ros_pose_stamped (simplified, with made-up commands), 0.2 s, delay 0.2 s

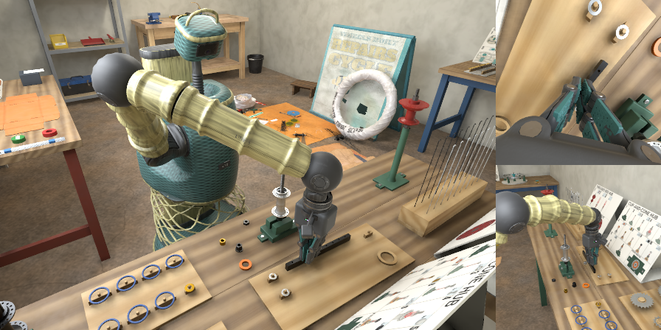R 787 -194 43, 1 0 -100, -99 -11 -1, 6. Base. Camera 1081 -671 622, -63 57 -52, 67 74 0
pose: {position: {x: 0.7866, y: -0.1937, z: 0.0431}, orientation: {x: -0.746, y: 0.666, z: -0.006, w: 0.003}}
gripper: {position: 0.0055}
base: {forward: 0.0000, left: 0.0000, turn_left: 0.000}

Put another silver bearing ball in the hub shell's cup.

pose: {position: {x: 0.7849, y: -0.1941, z: 0.0572}, orientation: {x: -0.749, y: 0.663, z: -0.005, w: 0.003}}
gripper: {position: 0.0021}
base: {forward: 0.0000, left: 0.0001, turn_left: 0.000}
